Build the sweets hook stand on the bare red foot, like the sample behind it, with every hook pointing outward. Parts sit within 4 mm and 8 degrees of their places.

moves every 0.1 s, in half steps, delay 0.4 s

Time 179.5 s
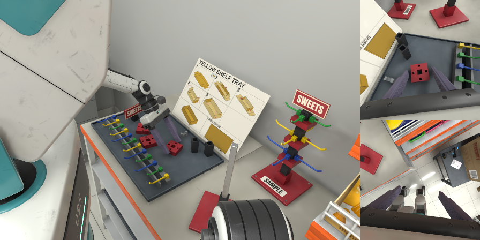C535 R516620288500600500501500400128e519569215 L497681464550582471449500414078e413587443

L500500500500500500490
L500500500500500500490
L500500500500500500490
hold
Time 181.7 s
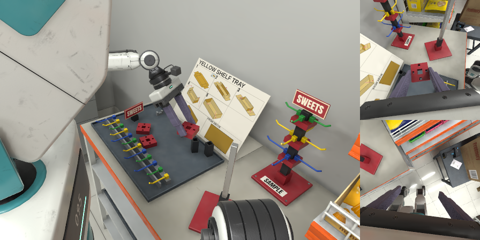C535 R516620288500600500501500400128e519569215 L511636436551582474454501411058e403586440

L550432402498494499500
L550436400
L548442401498496499500
L542458414498496499500e588464488
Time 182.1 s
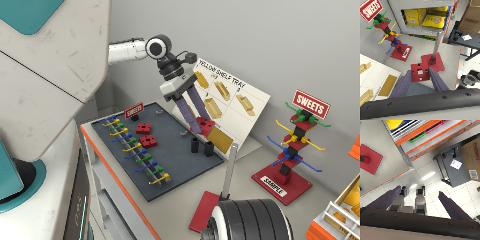C535 R516620288500600500501500400128e519569215 L521618417552582476456501410058e414583443

L534474432498496499500e567472488
L522498459e539488491
L510518482
L502518495
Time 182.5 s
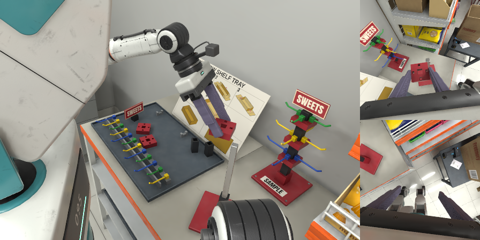C535 R516620288500600500501500400128e519569215 L532604396553582477460500408058e435578445

L500508500500500500500
L500502500
hold
hold
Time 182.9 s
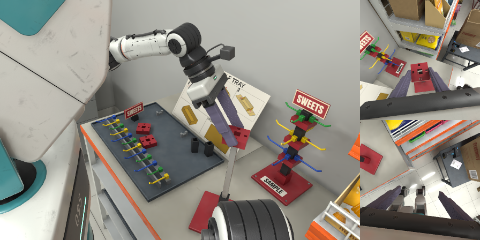C535 R516620288500600500501500400128e519569215 L537603385553582478461500408058e445575443

hold
hold
L500502500
L500506500
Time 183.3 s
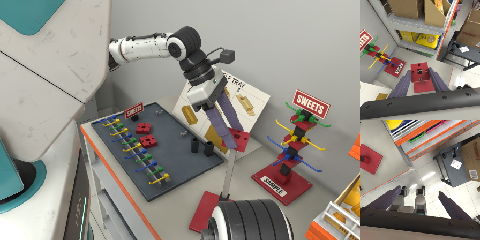C535 R516620288500600500501500400128e519569215 L537604385553582478461500408058e445575443

L500510500
L499512502
L499512502
L500510500
L500510500
L500508500
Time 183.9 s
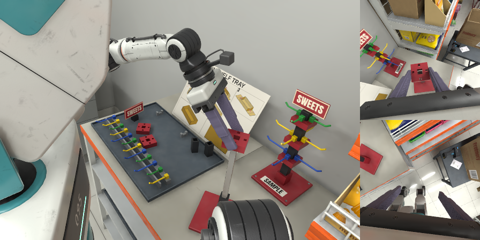C535 R516620288500600500501500400128e519569215 L537605385553582478461500408058e445575443

L500504500
hold
hold
L500520500
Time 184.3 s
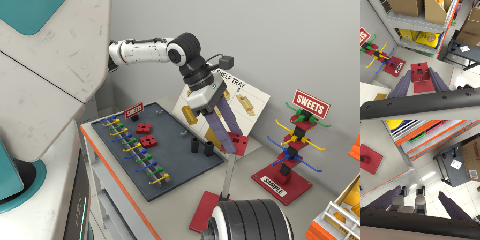C535 R516620288500600500501500400128e519569215 L537608385553582478461500408058e444576443

L500544500
L500568500
L500584500
L500594500
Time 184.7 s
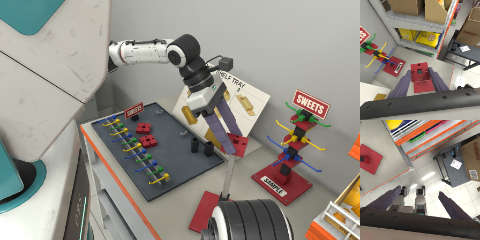C535 R516620288500600500501500400128e519569215 L537609385553582478461500408058e444576443

L500596500
L499596502
L500594500e499514502
L500586500502500501500
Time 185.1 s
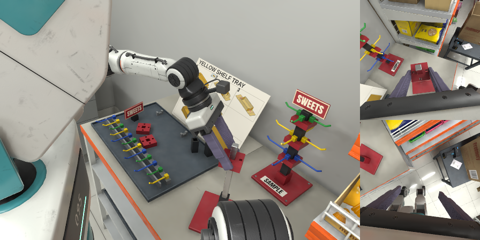C535 R516620288500600500501500400128e519569215 L537625385553582478461500408058e441580444

L500574500
L497554501
L499532502500500500520
L500514500
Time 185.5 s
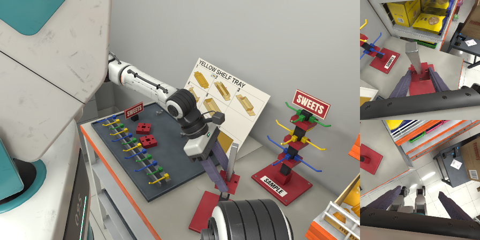C535 R516620288500600500501500400128e519569215 L537646385553582478461500408058e440585444

L500504500
L500502500500500500500
hold
hold
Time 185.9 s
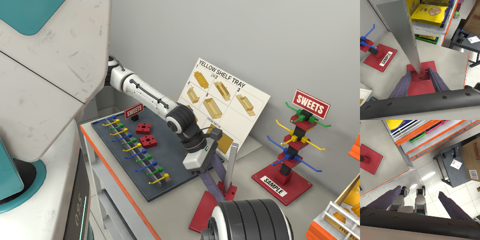C535 R516620288500600500501500400128e519569215 L537656386553582478461500408058e441588444

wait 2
L489484506
L473470517500498500460
L450472544502492501460
L430484570501484503460
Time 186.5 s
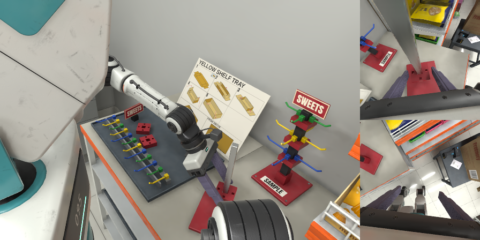C535 R516620288500600500501500400128e519569215 L537656385553582478461500408078e442588444

L419500589500478504500
L413510599500476504462
L410514605501476507500
L410514605501476507500e386492465
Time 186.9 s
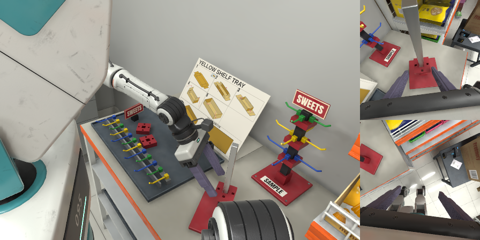C535 R516620288500600500501500400128e519569215 L529651392554582481465501406077e433586445

L410516605501476507500
L411516603500474504500
L410514605500474504500
L410514605501474507500e435488454
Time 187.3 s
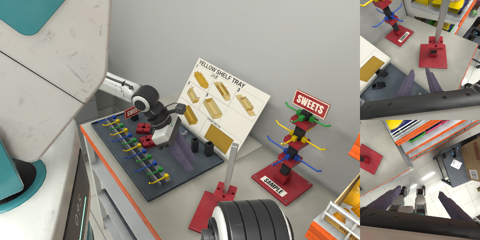C535 R516620288500600500501500400128e519569215 L510653414553584491483500402038e406583441

L410514605501476507500e447496457
L411514603499476506500e456496461
L409514602499474506500e462496466
L409514604499474506500e474496475
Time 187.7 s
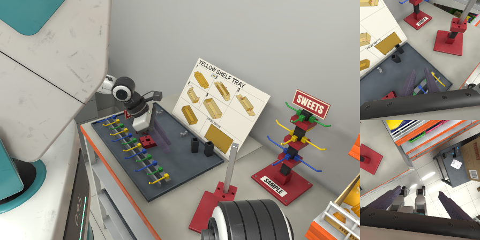C535 R516620288500600500501500400128e519569215 L490656437551586501502500400030e385580431

L410514605499474506500e480500480
L411516603499474506500e490506489
L409514602499474506500e495510496
L409512604500474504500
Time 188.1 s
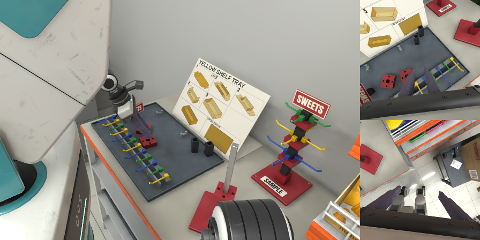C535 R516620288500600500501500400128e519569215 L470659459546588510521500402030e375579422

L409514602498474504500
L410516600498476505500
R500500500 L416518596499476506500
L425520587500478504500
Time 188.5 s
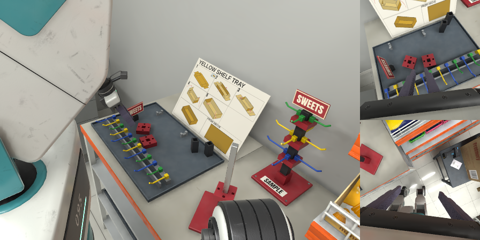C535 R516620288500600500501500400128e519569215 L450662482540590517539500408030e372580419

L448526558500484504500
L473530532501492503500
L490520513
L497508503
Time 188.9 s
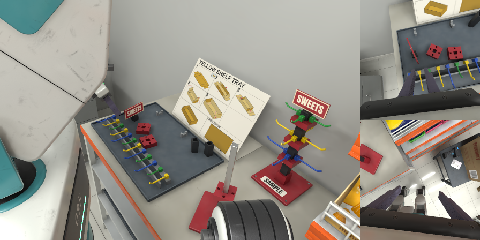C535 R516620288500600500501500400128e519569214 L433665500535591521553499415030e375583423

L500504500
hold
hold
hold
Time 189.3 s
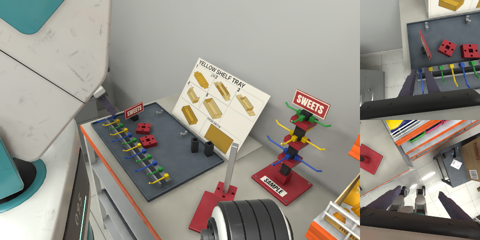C535 R516620288500600500501500400128e519569214 L425671509532592523559500419030e378587426

hold
L502514501
L504528502
L505532502
L504528502500500500470
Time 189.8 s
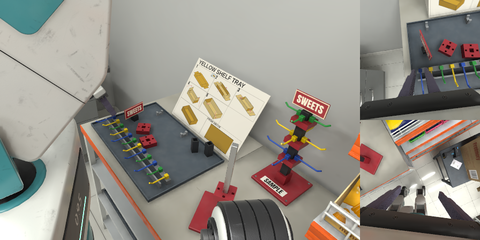C535 R516620288500600500501500400128e519569215 L425671509532592524559500419030e378587426

L500518500
L500508500
L500502500
hold
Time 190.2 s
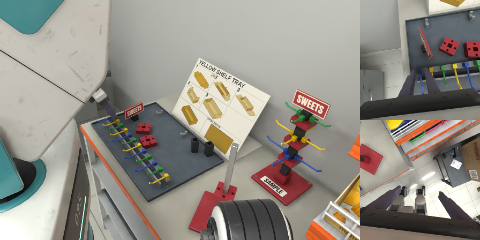C535 R516620288500600500501500400128e519569215 L426676509532592524559500419030e380589427

hold
L500484500
L502464496
L513448486500506500500
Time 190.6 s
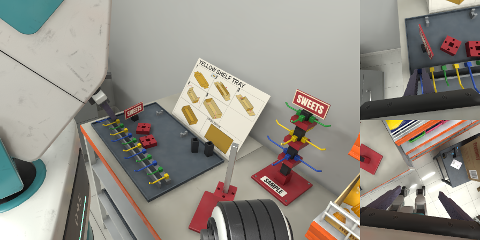C535 R516620288500600500501500400128e519569215 L426678509532592524559500419013e381590427

L528442471498518499500
L552446446497534501500
L577454424500546500500
L586458413500552500500
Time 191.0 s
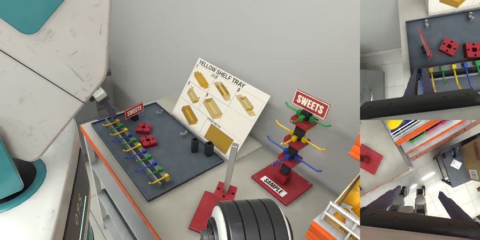C535 R516620288500600500501500400128e519569215 L427673509532592524559501419013e380588427

L585460411498556499500
L586462409498556499500
L588462410498556499500e516500514
L588462410498556499500e525506522
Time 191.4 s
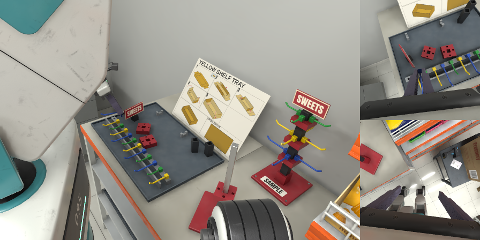C535 R516620288500600500501500400128e519569215 L440662496536592514535501406013e377583424

L586464409498556499500e531504524
L586468409500556500500e539502530
L584470408499556502500
L585472411498556499500
